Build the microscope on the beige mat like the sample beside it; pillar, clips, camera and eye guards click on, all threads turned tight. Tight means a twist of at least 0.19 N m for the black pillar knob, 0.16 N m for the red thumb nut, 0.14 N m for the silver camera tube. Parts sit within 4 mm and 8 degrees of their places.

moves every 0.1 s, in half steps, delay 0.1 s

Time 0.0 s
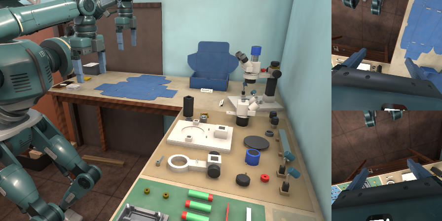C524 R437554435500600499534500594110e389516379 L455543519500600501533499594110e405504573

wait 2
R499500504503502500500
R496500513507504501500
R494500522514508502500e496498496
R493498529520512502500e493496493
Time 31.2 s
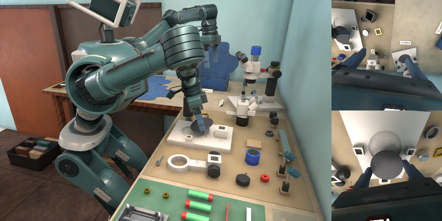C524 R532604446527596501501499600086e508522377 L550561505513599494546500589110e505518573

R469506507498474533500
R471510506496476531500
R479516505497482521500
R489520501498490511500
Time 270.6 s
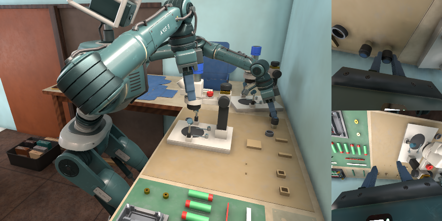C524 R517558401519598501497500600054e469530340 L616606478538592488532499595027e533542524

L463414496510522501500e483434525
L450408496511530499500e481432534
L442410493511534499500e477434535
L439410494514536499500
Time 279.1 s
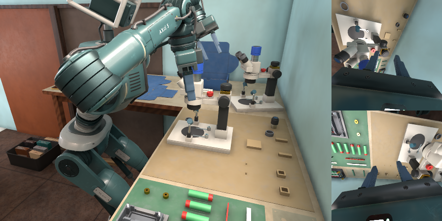C524 R517558401519598501497500600054e468529340 L549542461541586468588454488043e506501551

L606502504497458516500e532508449
L606510504495456517500e535514446
L605520503492456517500e536522444
L601534501491458516500e537528447
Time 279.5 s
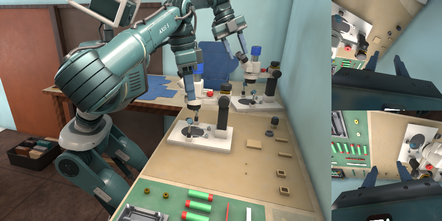C524 R517558401519598501497500600054e468529340 L572544463537590478592467519043e514504539

L594550500490458515500e538536451
L584566500488458513500e537542458
L575580500487458512500e535548464
L565586499485460511500e531550471
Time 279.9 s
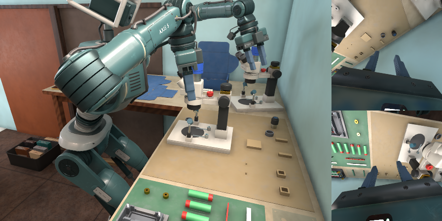C524 R517558401519598501497500600054e468529340 L590558463533593481585480549043e522513529

L559590499486462509500e530552476
L558590498486464506500e530554476
L559592499486466506500e527560473
L558594498485468505500e525566469
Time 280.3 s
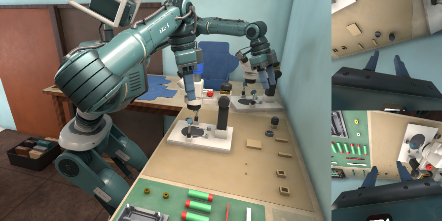C524 R517558401519598501497500600054e468529340 L603578463532593480569492572043e529526523

L551588500487472502500e520562472
L540580501490478502500e516556476
L525564499493484502500
L514546499496490499500
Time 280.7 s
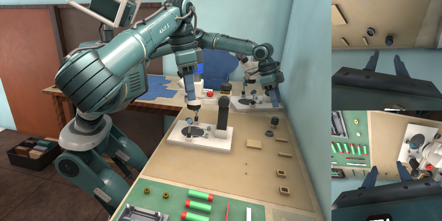C524 R517558401519598501497500600054e468529340 L612594464533592478556499583043e532536519

L506532500499496499500
L500520500
L500512500
L500506500500500500500
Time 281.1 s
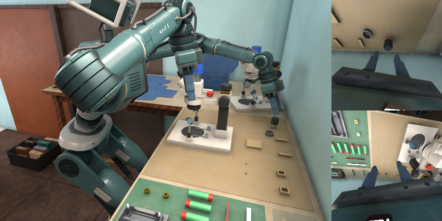C524 R517558401519598501497500600054e468529340 L613600463534592478554500584043e533541518

L500504500
hold
hold
hold
L500518500
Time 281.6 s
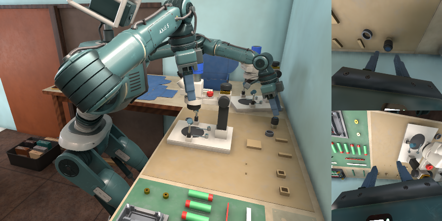C524 R517558401519598501497500600054e468529340 L613601463534592478553500585043e533541518

L500534500
L500540500
L501532501
L501528501
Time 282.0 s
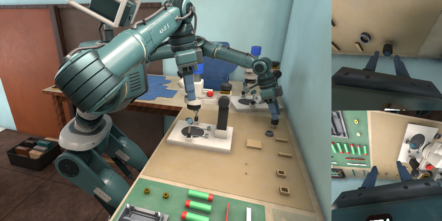C524 R517558401519598501497500600054e468529340 L613607463534592478553500585043e534545518

L500524500
L499514499
hold
hold
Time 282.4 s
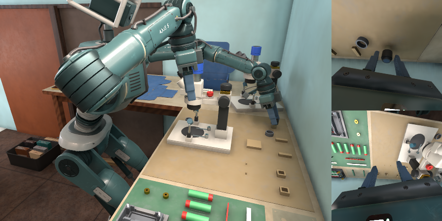C524 R517558401519598501497500600054e468529340 L613612463534592479553500584043e534547517

L500500500500498500460
L500500500500498500460
L500500500500500500463
hold
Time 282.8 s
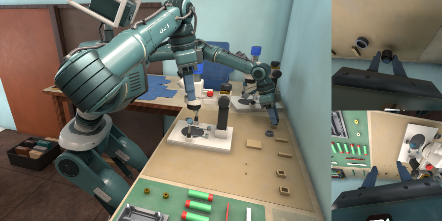C524 R517558401519598501497500600054e468529340 L613612463534592479553500585028e534547517

hold
hold
L500476500500502500500
L496448499501506501500e494466500
L486422498504512501500
